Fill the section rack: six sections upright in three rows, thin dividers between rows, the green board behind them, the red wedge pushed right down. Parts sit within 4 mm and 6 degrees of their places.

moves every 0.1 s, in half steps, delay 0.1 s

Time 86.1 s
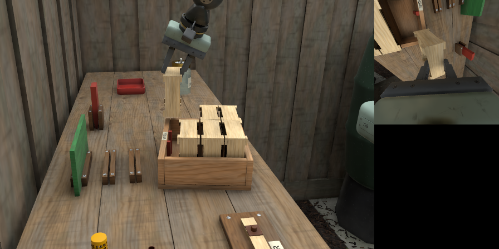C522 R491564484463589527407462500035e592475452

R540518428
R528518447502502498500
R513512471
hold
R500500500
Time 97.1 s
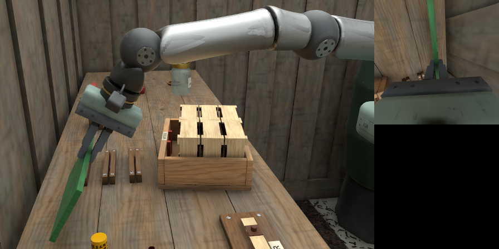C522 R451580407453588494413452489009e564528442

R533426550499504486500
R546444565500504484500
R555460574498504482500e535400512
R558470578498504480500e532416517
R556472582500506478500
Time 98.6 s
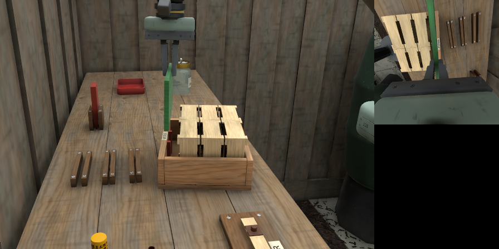C522 R491562462503600494400503502009e578487460

R502530500
hold
R500500500
hold
R500502500
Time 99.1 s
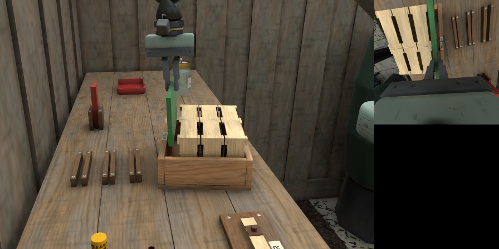C522 R491568463505600494400505502009e576488461

R502514500
R502526502
R502524504
R501514508502498500500
R501508506
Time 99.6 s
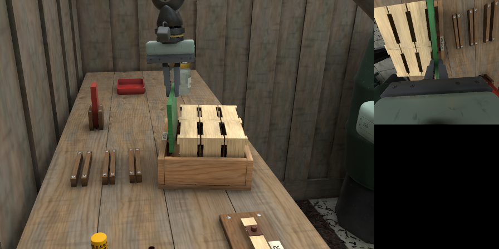C522 R492572463505600494400505502009e576489460

R502506502504500498500
R500512498508500499500
R500518496510500499500
R502526496508500501500
R502532496504500500500
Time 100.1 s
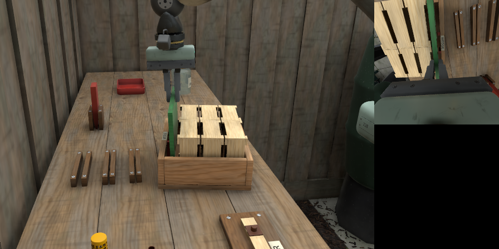C522 R492576463506600499400506502009e575491458

R502536498
R500534500
R502528500500500496500
R502522500499500494500
R502516500501500494500
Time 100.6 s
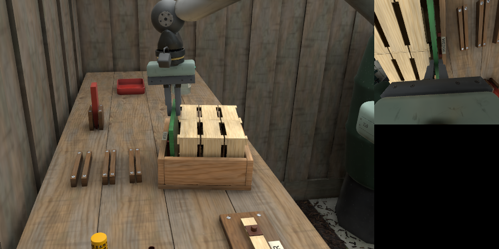C522 R492585463507600500400507502009e573495457

R502508500501500494500
R502506500
R500508500
hold
hold
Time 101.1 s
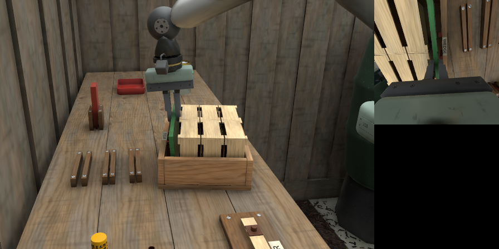C522 R493587463510599500401510502009e571497458

hold
R502502500500500500510
R502502500500500500505
hold
hold
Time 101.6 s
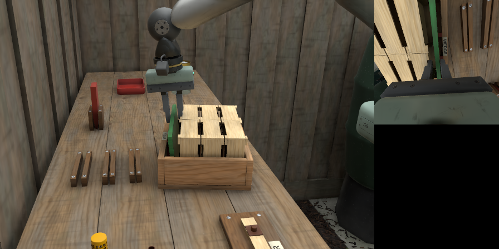C522 R493588463510599500401510502014e571497457

hold
hold
R498494500
R498484500
R498474500
R496466500e504494496
